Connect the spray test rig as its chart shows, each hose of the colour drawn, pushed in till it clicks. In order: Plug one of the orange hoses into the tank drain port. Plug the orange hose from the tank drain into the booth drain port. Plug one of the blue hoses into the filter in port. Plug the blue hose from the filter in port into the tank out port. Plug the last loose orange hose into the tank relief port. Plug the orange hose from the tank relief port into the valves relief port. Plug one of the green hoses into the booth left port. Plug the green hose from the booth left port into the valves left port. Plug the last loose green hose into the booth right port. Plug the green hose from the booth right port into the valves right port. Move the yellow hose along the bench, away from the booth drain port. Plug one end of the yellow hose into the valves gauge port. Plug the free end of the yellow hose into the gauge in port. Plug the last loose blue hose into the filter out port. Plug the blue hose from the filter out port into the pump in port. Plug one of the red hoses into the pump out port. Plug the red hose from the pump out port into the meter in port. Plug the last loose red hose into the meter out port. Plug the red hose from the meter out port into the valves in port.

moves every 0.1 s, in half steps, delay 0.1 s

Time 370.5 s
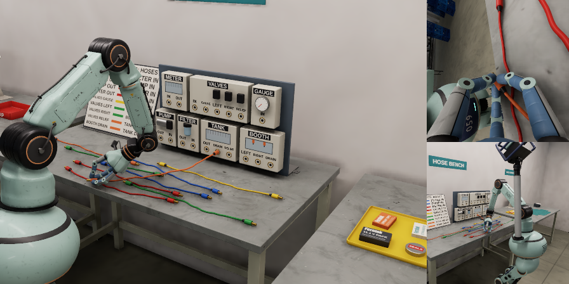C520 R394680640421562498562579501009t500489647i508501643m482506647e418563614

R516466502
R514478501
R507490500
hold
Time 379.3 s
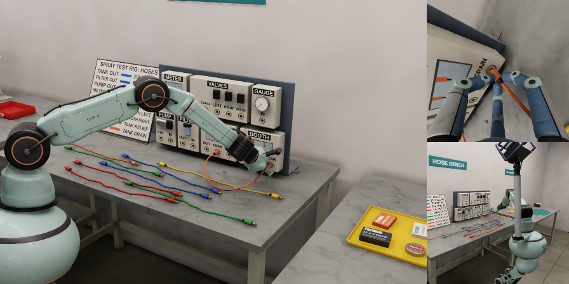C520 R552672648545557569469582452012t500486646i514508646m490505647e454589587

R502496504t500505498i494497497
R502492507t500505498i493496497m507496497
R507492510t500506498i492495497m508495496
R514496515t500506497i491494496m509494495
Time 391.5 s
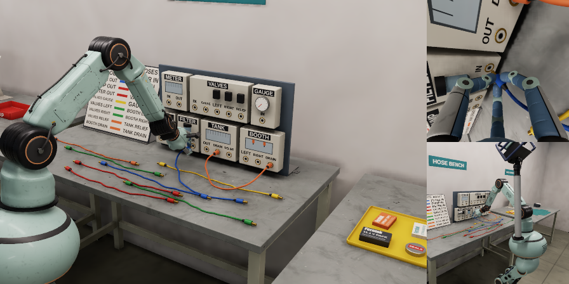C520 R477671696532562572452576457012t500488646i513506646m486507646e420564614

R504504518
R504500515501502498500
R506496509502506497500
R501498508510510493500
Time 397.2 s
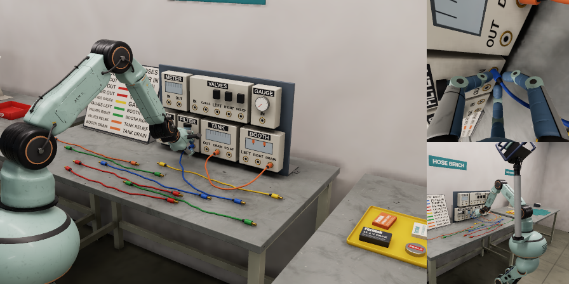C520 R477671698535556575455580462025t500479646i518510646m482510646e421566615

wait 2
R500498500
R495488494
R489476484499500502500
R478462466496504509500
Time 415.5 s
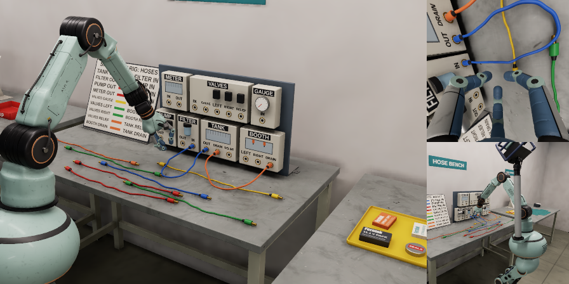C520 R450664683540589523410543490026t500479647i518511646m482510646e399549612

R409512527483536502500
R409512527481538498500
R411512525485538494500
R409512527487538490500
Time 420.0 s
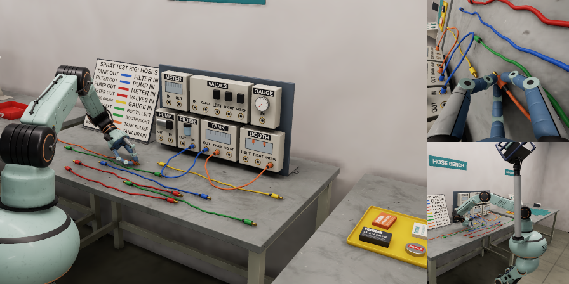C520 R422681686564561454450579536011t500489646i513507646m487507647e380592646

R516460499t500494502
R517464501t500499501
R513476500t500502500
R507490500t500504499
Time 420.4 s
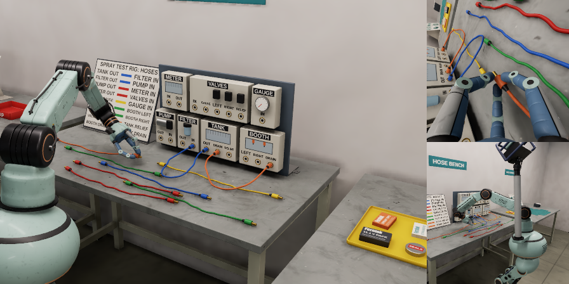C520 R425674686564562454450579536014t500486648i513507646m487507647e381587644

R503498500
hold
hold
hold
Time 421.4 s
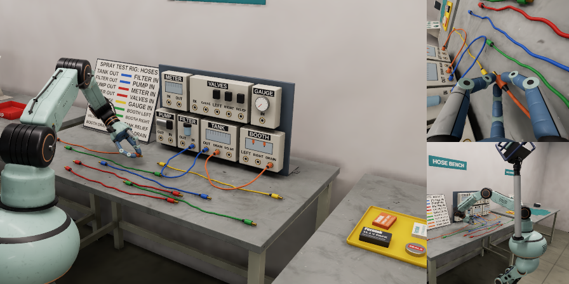C520 R426674684564562455446578531012t500488647i513507646m487507647e382583642

R501486433484470528500
R510484417485466534500
R521484416486468535500
R538486421492472534500
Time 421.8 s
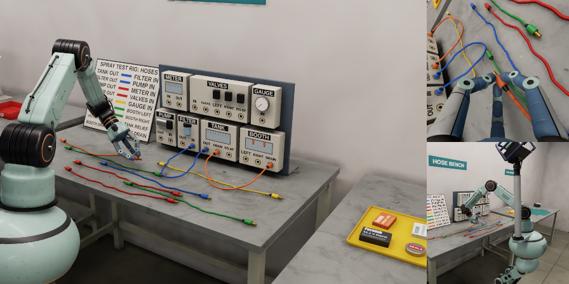C520 R427671667559572463425566508012t500488647i513507646m487507647e385564631

R554490428497474533500
R567492438504480528500
R576492442509484524500
R581494446511484521500
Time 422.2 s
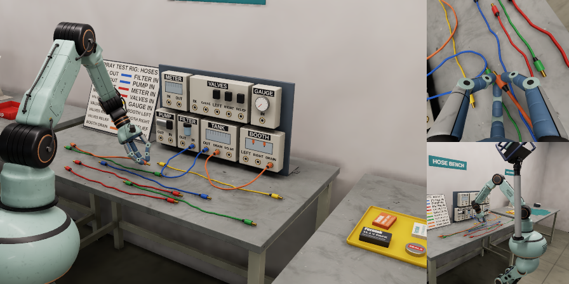C520 R441670653548584474413548495012t500488647i513507646m487506647e395551616

R581494446512484517500
R578496446513484512500
R579496449516484509500
R579494455515482506500
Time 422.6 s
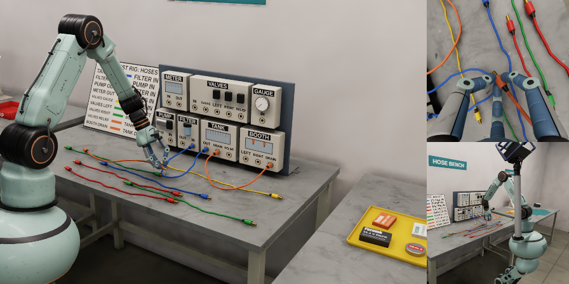C520 R458669642541590489409540488012t500488647i513507646m486506647e403545604

R580494461516480502500
R580498481518476499500
R582500502519470495500
R579498528513466490500
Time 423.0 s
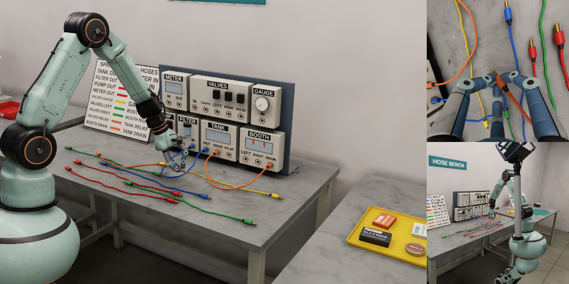C520 R476668638542591508412542477012t500488647i513508646m486506647e410544597

R573498546507464488500
R570500556516462485500
R570502556528460483500
R569500555529460482500
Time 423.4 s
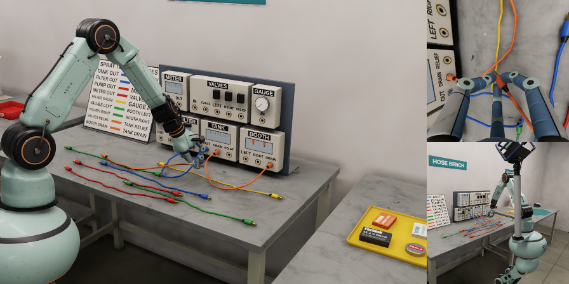C520 R491668649546583531427555460012t500488647i513508646m486506647e418550598

R569498558524462478500
R562502557518466476500
R552508554515468476500
R539512547513472480500
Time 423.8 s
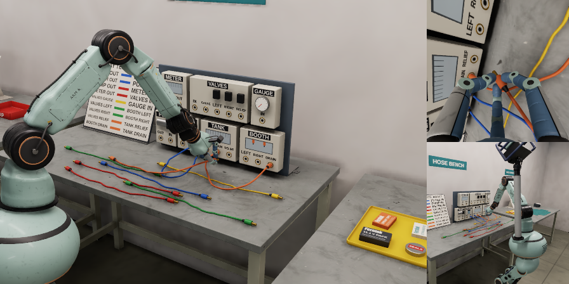C520 R505668661547570554449571452012t500488647i513508646m486506647e428559600

R531514541512478481500
R522514534509482484500
R513512525506488489500
R508506513504494495500
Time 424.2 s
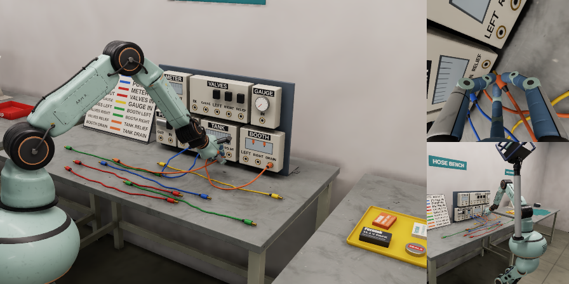C520 R510671669546561564464579450012t500488647i513508646m486506647e433566602

hold
hold
hold
R506500512500496500500
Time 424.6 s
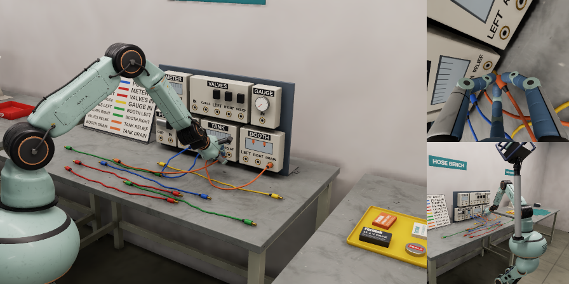C520 R511671669546561565465580450012t500488647i513508646m486506647e434567602

R511500521500494500500
R513500522
R511500521
R508502519
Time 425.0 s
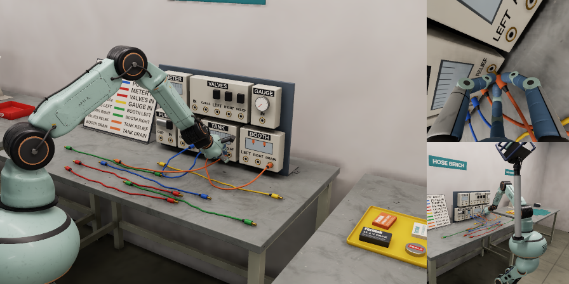C520 R513671674544561566466580449012t500488647i513508646m486506647e435569603

R505506516500498500500
R506502509500490500500
R510494503500484500500
R509494502
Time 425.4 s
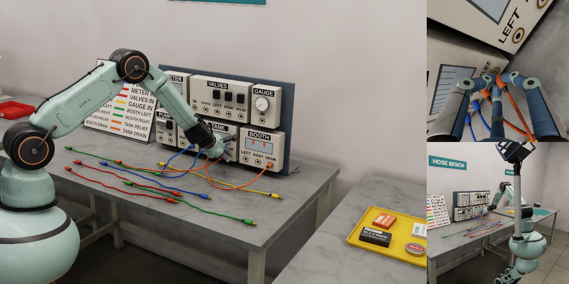C520 R515671676540561569470579447012t500488647i513508646m486506647e437572603

R506496505
R501500508508506496500
R498504506516512489500i489496495
R500506503520504487500
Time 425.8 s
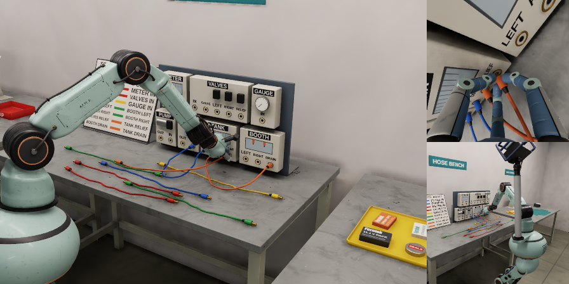C520 R515671676544556570471583452013t500488647i513510646m486507647e437572604

R504506501516490489500
R509500502504482498500
R509496504494484505500
R507496508492498504500
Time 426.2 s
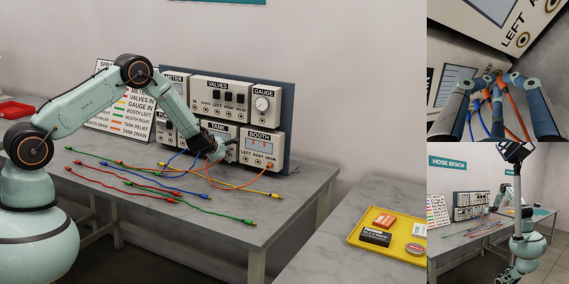C520 R516671677538553576477585453013t500488647i513510646m486507647e440575602

R501500506497510500500
R498500503500510500500
R500500503
hold
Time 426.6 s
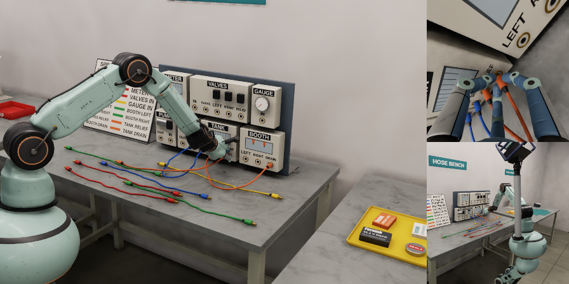C520 R516671677541554573474584453013t500488647i513509646m486507647e438574603

hold
Ri494498498m506499498
Ri499500500m500499500
Rt500498500i502501500m498501500
Rt500497500
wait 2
R497502498500502500500
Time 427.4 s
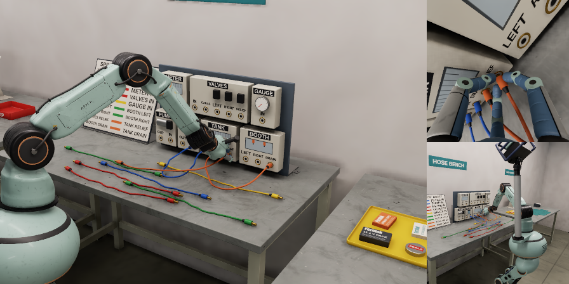C520 R516671677542554573474584453016t500487646i515510647m484508647e438574603

R493504490497504500500t500497501
R491504486495508504500
R488504483495510504500t500499500m501500500
R490504487498508503500t500501500i498499500
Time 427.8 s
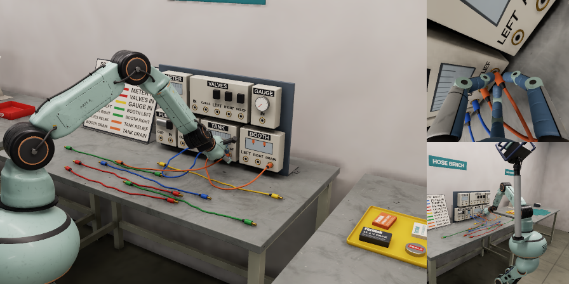C520 R514672674544556570470583452018t500485647i515510647m484508647e437571603

Rt500499500
Rm501500500
R500500500i499499500
hold
Rt500506500i496497500m505498500
Ri496497500
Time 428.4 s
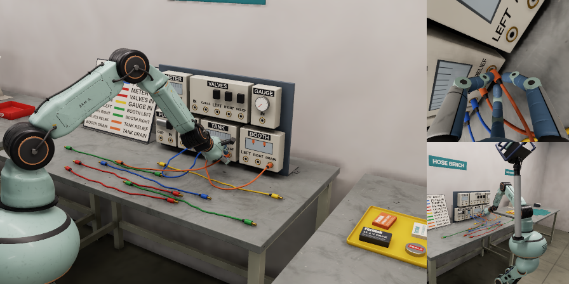C520 R513672673545557569469582452016t500484647i513509647m485508647e436571603

Rt500506500i496497500m505498500
Rt500500499i500499500
R500502500t500506497i494496497m506496497
Rt500508496i492495495m508495495
R502498501
R501494506
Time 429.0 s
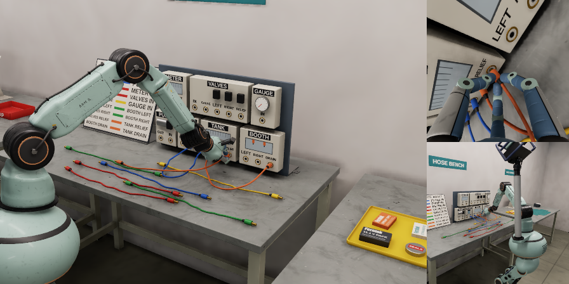C520 R513672673545557569469582452008t500488647i511507647m489506647e436571603

R506492509m508496496
R512494514i492495496
R514496518i493493496
R513498522t500504499m507493496
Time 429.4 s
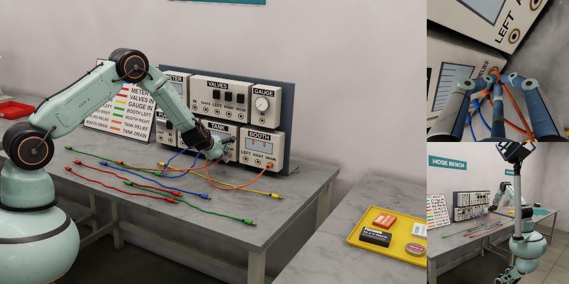C520 R514671674545557568468582452008t500491646i510509647m490508647e436571603

R513498522t500503499i493493496
R509496517
R508498516t500503498m508493496
R509502514501500498500
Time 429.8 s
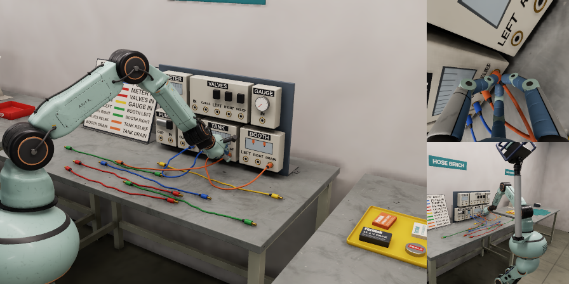C520 R515671676545558568468582452008t500493646i510510647m489510647e436572604

R504506508
R497504498
R493502492m507493496
Rt500504498i492495496m507495496
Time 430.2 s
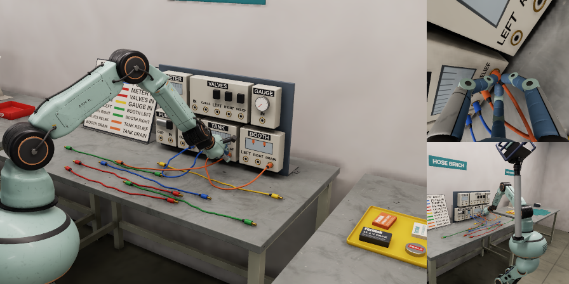C520 R514671675545558568468582452007t500491646i511508647m490507647e436571604

hold
hold
Rt500503499i495498498m504498498
Rt500499500i500500501m500501500
Rt500498500i502501500m498501500
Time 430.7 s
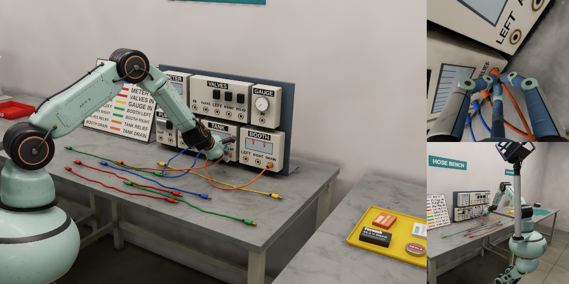C520 R514671675545557569469582452007t500490646i512507647m490506647e436571604

Rt500496500i504502500m496503500
Rt500490500i507505499m492505500
Ri506504499m494504500
R500500500i503502500
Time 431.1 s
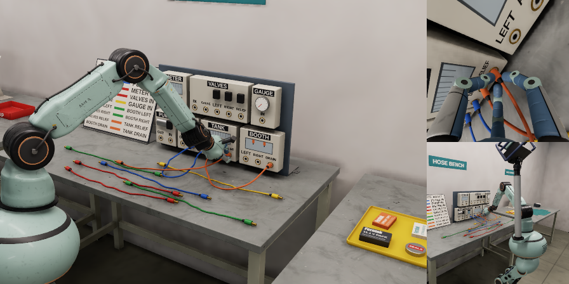C520 R514671674545557568469582452022t500482646i517510646m484510646e436571603

hold
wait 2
R498494496
R493484490
R485470476498498499500
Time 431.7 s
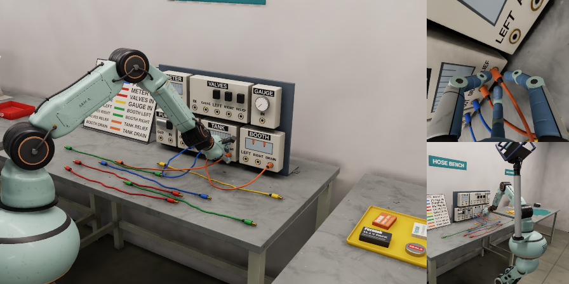C520 R514670674545557568469582452025t500479646i518510647m482511646e435569603

R474460458496494499500
R456456449493486500500
R435464450490478500500
R416478469488470499500
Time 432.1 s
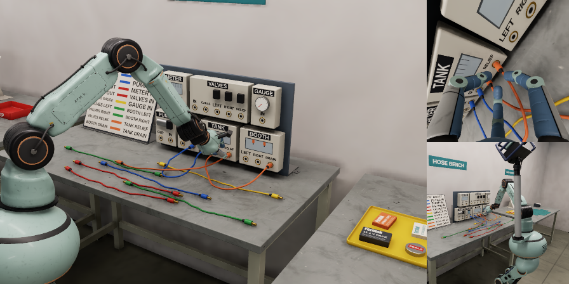C520 R506662665541559569473580447025t500479646i518510647m482511646e429558596

R399496494489462502500
R389508514489458504500
R387512522489456504500
R386512524490454503500
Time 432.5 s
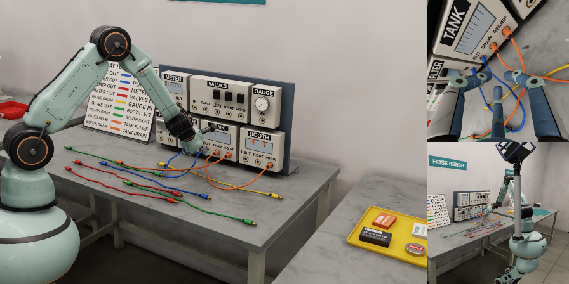C520 R483662664521565573489575435025t500479646i518510647m482511646e423552595

R388512525490452503500
R388512525492450504500
R389512524492450504500
R388512525490448503500
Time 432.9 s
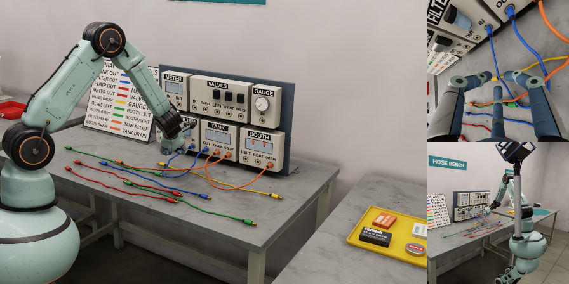C520 R458664670495570571512571430025t500479646i518510647m482511646e419550598

R387512527492448501500
R384514527492446501500
R388514525493444500500
R398518525493446500500
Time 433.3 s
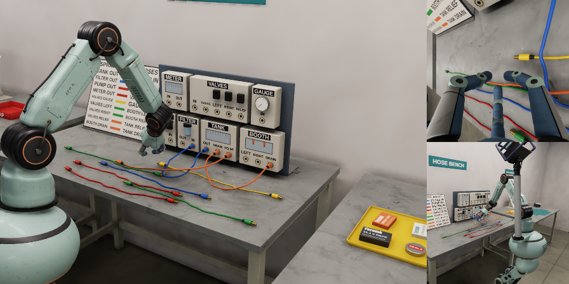C520 R433667675470575559538566435025t500479646i518510647m482511646e414551604

R411526528493450500500
R436532524494460501500
R463530519497472500500
R484520511497486500500
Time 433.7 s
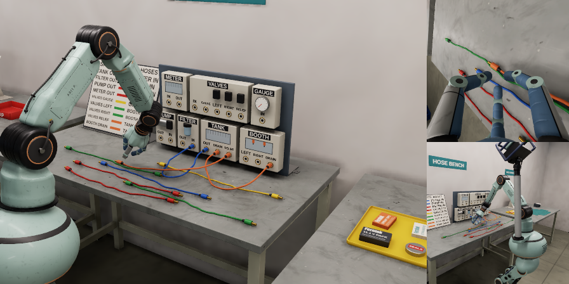C520 R416673680453578542558563449025t500479646i518510647m482511646e413557613

R495510504
R499502502500498500500
hold
hold
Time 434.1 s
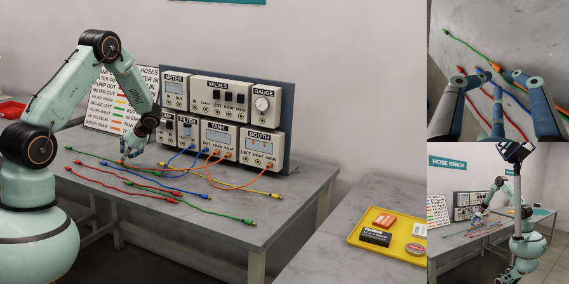C520 R415675681452578540561563451025t500479646i518510647m482511646e413558614

R495502504504500505500
R490506510508498509500
R484512518510498513500
R480514523514496518500
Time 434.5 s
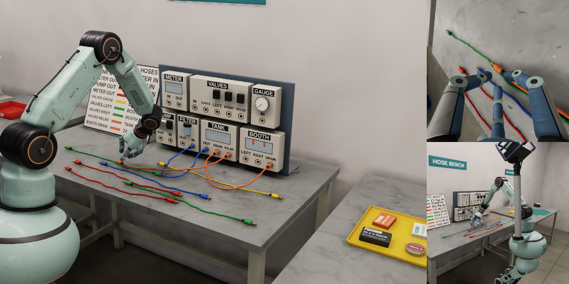C520 R413675682448574542558567454025t500479646i518510647m482511646e415561616

R479518521515496519500
R481520518512496517500
R489522512507498510500
R497522508505500504500
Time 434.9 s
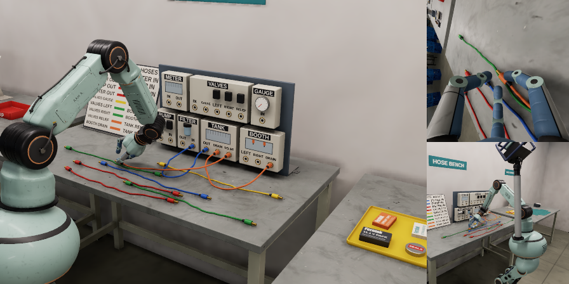C520 R409679687438563546550578462025t500479646i518510647m482511646e418569620

R506514512
R514506518
R517502523
R517504523
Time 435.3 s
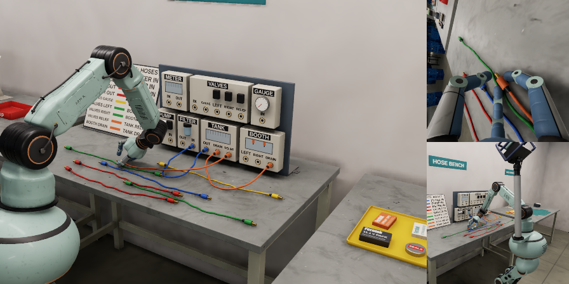C520 R410682690437562547550579463025t500479646i518510647m482510646e419573622

R510508513
R503510502
R500508500
hold
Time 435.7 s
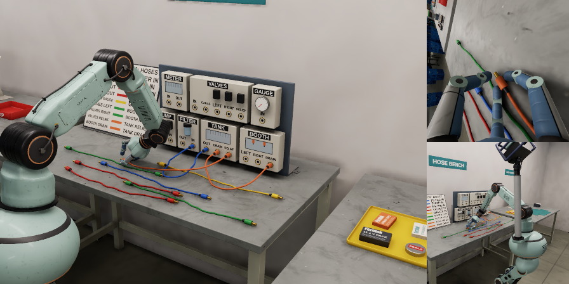C520 R412683692437562547550579463025t500479646i518510647m482508646e420575623

hold
Rt500509500m510497501
Ri493497500m515494495
Ri485492494m516494494
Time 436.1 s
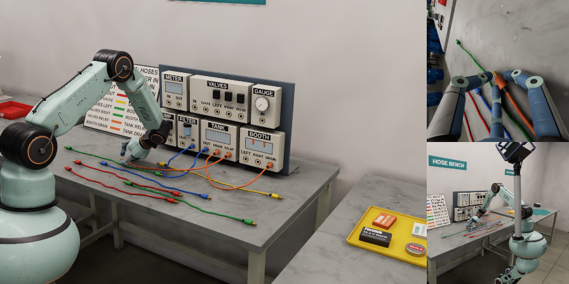C520 R412683692437562547550578463016t500485647i517509647m487505647e420575623

Rm517493490
Rm519494488
R500500500m520497488
Rt500501500m518499490
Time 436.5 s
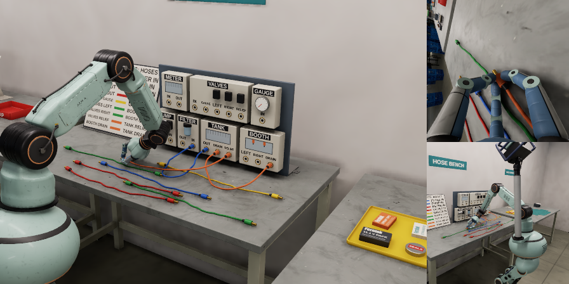C520 R412683692437562547550578463010t500488647i517505647m491501643e420575623

Rt500502500i485497494
Ri485497493
Rt500503500m516499491
hold
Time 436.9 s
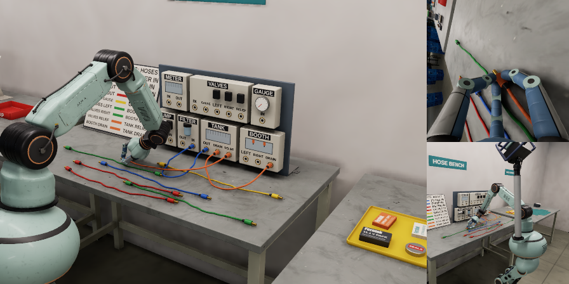C520 R412683692437562547550579463009t500489647i517505647m492501643e420575623

hold
R500498500
R500494500
R500486500
